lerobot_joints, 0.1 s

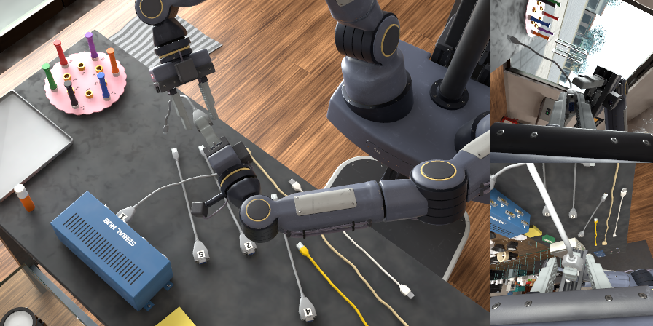R joints 7 17 -40 89 45 82 -119, 448 -372 1091, 38 66 -65, -86 50 0, 44. L joints -23 90 46 33 28 69 -170, 455 -358 1086, -51 -86 -1, 24 -15 96, 14. Torso joints 527. Camera 1014 62 2070, -46 -27 -85, -53 85 2
{"right_j1.pos": 7.4, "right_j2.pos": 16.9, "right_j3.pos": -40.1, "right_j4.pos": 89.1, "right_j5.pos": 44.7, "right_j6.pos": 82.2, "right_j7.pos": -118.9, "right_grip.pos": 40, "left_j1.pos": -23.0, "left_j2.pos": 89.9, "left_j3.pos": 46.3, "left_j4.pos": 32.6, "left_j5.pos": 27.6, "left_j6.pos": 69.4, "left_j7.pos": -170.4, "left_grip.pos": 13, "t1.pos": 526.7}

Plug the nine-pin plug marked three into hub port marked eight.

{"right_j1.pos": 7.7, "right_j2.pos": 17.1, "right_j3.pos": -40.1, "right_j4.pos": 89.0, "right_j5.pos": 45.1, "right_j6.pos": 82.7, "right_j7.pos": -119.1, "right_grip.pos": 40, "left_j1.pos": -20.1, "left_j2.pos": 93.5, "left_j3.pos": 62.4, "left_j4.pos": 33.4, "left_j5.pos": 10.0, "left_j6.pos": 67.4, "left_j7.pos": -173.5, "left_grip.pos": 0, "t1.pos": 526.5}
